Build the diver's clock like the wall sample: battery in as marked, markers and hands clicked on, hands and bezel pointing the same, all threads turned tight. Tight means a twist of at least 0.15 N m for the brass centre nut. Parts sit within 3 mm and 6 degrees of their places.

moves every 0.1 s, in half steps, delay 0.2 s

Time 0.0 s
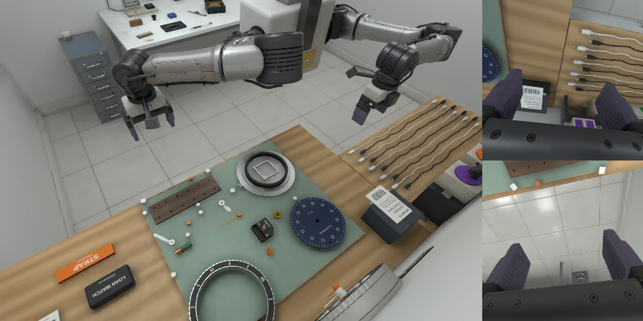C551 R438629383500600500417500444094e519571377 L599632406500600500583500556094e659598460

hold
R500498500 L500498500
R500492500e500490500 L500490500e500490500
R500482500e500480500 L500480500e500480500
R500472500e500472500 L500472500e500472500
R500464500e500466500 L500466500e500466500
R500456500e502458501 L500456500e500458500
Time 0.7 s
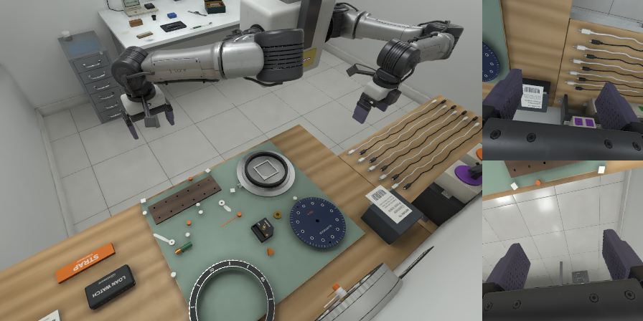C551 R438627383500600500417500444094e519568377 L599629406500600500583500556094e659596460

R501448498e502454501 L500448500e500454500
R501448498e502454501 L500448500e500452500
R500454500e500456500 L500456500e500454500
R499456502e500456500 L500458500e500456500
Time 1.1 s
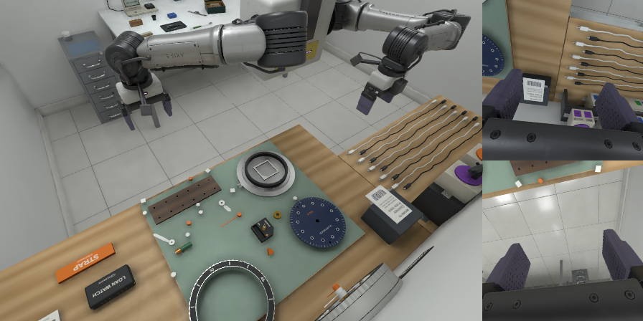C551 R438618383500600500417500444094e519560378 L599620406500600500583500556094e659588460

R500456500e500456500 L500456500e500458500
R500456500e500456500 L500456500e500456500
R500456500e500456500 L500458500e500456500
R500460500e498458499 L500458500e500458500
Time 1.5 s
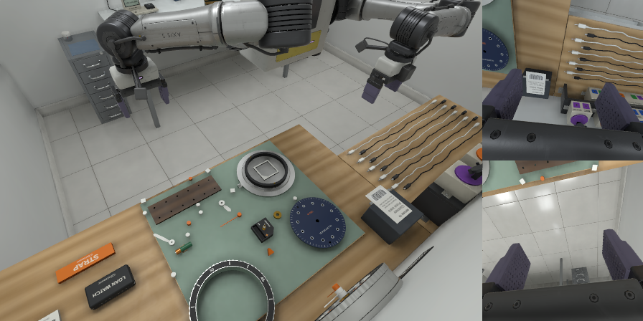C551 R438609383500600500417500444094e519550378 L599611406500600500583500556094e659578460

R500458500e500456500 L500456500e500456500
R500456500e500456500 L500456500e500456500
R500456500e500456500 L500458500e500458500
R500458500e500456500 L500458500e500458500
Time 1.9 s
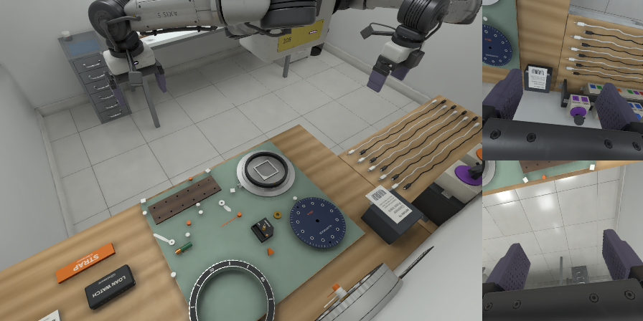C551 R438598383500600500417500444094e519541378 L599601406500600500583500556094e659568460

R500456500e500456500 L500456500e500456500
R500454500e500456500 L500454500e500454500
R500456500e500456500 L500456500e500456500
R500458500e500456500 L500458500e500456500
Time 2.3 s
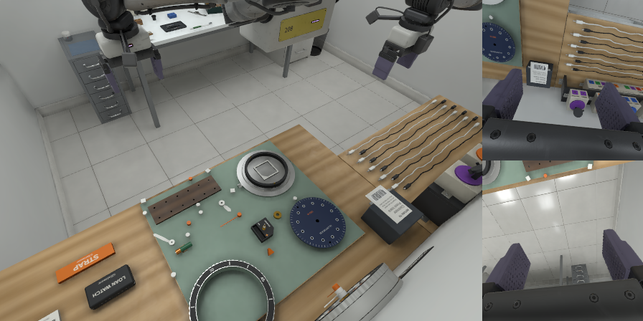C551 R438589383500600500417500444094e519532378 L599592406500600500583500556094e659559460

R500458500e500458500 L500458500e500458500
R500460500e500460500 L500460500e500458500
R500460500e500460500 L500460500e500460500
R500460500e500458500 L500460500e500460500
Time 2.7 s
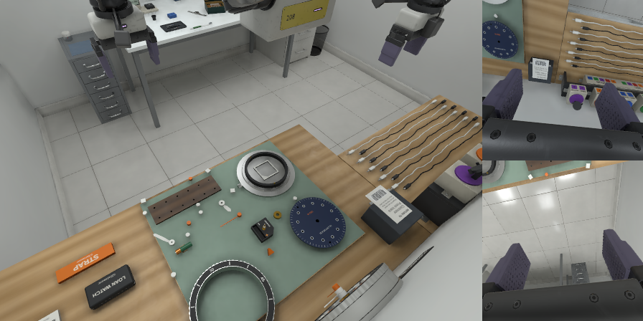C551 R438580383500600500417500444094e519522378 L599582406500600500583500556094e659550460

R500458500e500458500 L500458500e500458500
R500458500e500458500 L500458500e500458500
R500460500e498460499 L500460500e500460500
R500466500e498460499 L500466500e500462500
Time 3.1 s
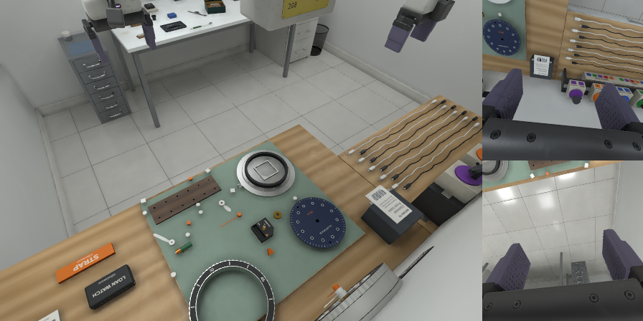C551 R438571383500600500417500444094e519514378 L599574406500600500583500556094e659541460

R500474500e498466496 L500474500e500468500
R500484500e498478499 L500482500e500480500
R500492500
hold
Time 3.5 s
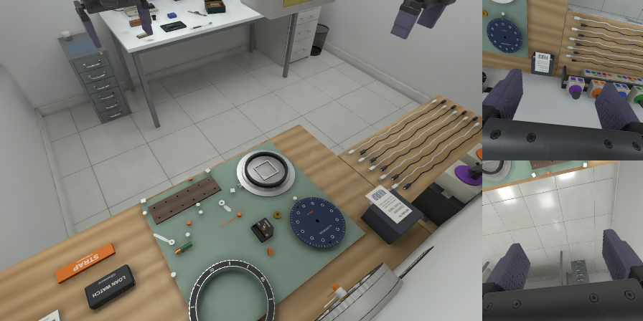C551 R438564383500600500417500444094e519505377 L599566406500600500583500556094e659533460

hold
hold
hold
R500500500
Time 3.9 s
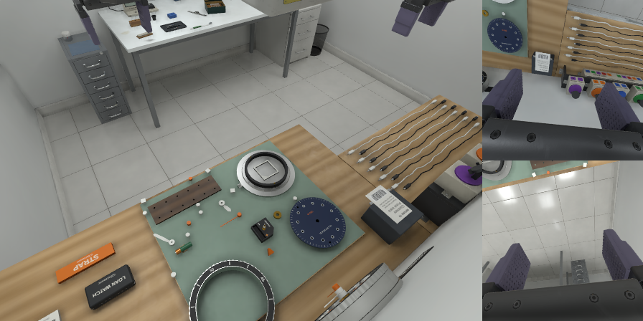C551 R438563383500600500417500444094e519504377 L599565406500600500583500556094e659532460

B500495500
B500484500
B500472500
B500460500
B500450501
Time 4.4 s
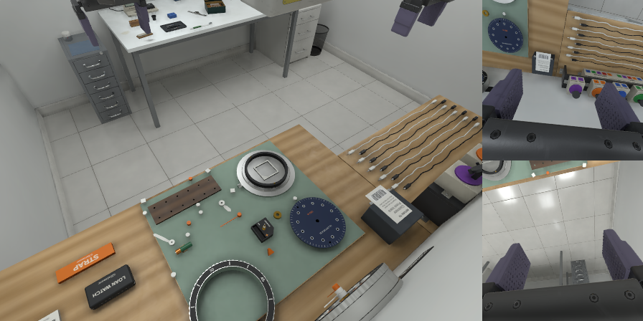C551 R437563381500600500417500444094e517504376 L598565405500600500583500556094e657532458

B501442501
B501437501
B500434500
B500434500
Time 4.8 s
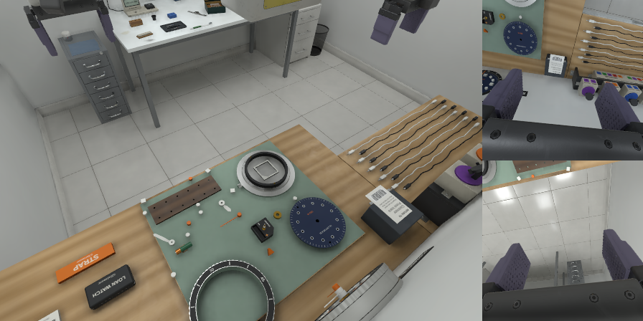C551 R420563370500600500417500444094e501504365 L581565393500600500583500556094e641532447

B500436501
B500440501
B500446501
B500454500
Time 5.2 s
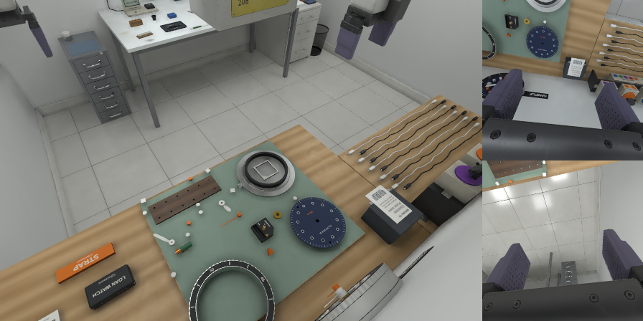C551 R397563353500600500417500444094e478504349 L558565377500600500582500557094e618532431

B500465500
B500476500
B500489500
hold
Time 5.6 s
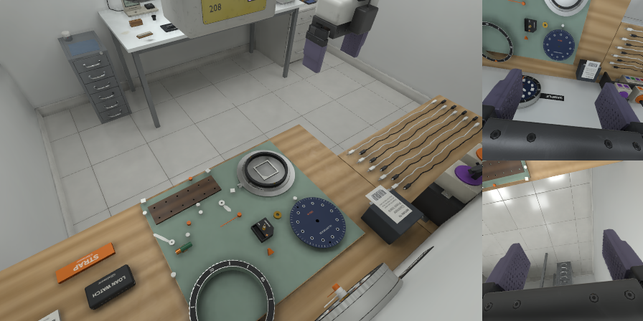C551 R380562342500600500417500444094e461504337 L541565366500600500582500557094e601532420

hold
L510512507500506500466 B500499500
L516528512500514500500
L532548521500526500500
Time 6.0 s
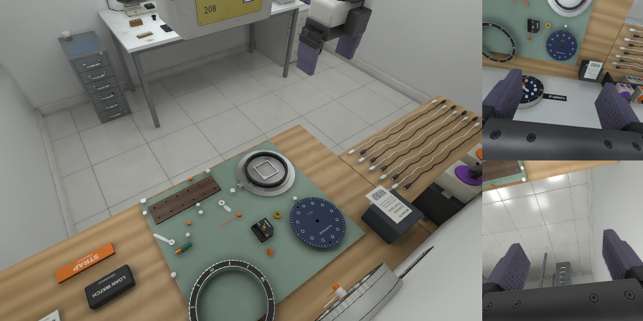C551 R378563341500600500417500443094e459504336 L539565364500600500582500557094e599532418

L546564529500534500500
L555580536500542500500
L560590540500546500500
L563592542500548500500
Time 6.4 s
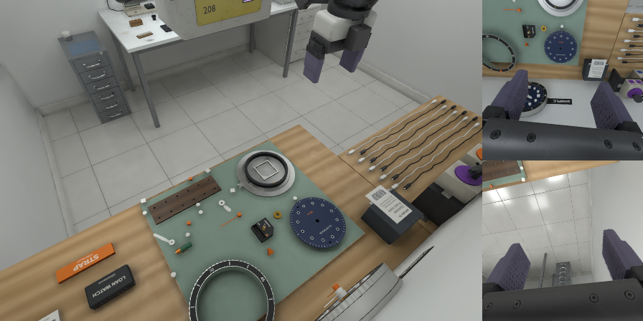C551 R378563340500600500417500444094e459504335 L544573367500600500589500545082e605539424

L565592544500548500500
L563592542500550500500e535538566
L563592542501550498500
L563592542501550498500
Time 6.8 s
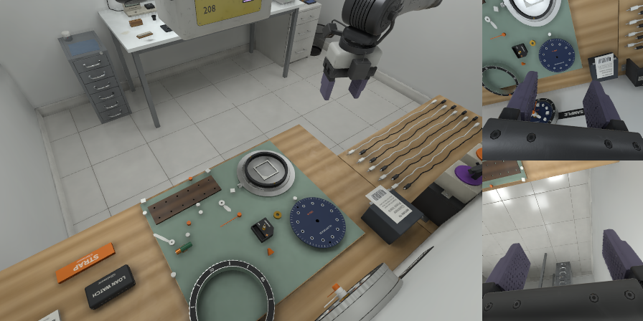C551 R378563340500600500417500444094e459504335 L558594377500600500600500508060e614551437

L563592542500548500500
L563592542500548500500
L563592542500548500500
L563592542500550500500
